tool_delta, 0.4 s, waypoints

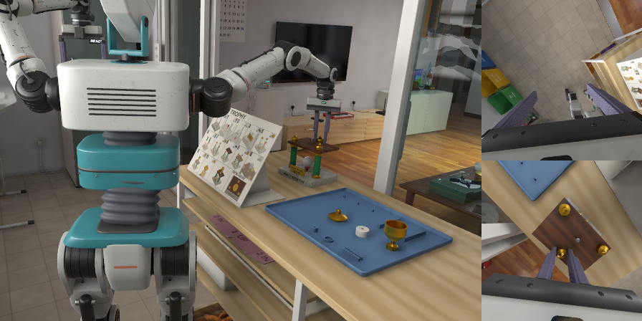R 341 412 1560, 0 100 0, -95 0 30, 27. L -570 185 1514, 0 100 0, 99 0 11, 128. Base. Camera 567, 1 32 95, 100 -5 0

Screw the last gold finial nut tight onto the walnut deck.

R501500502500500476511 L500500500 B500500500
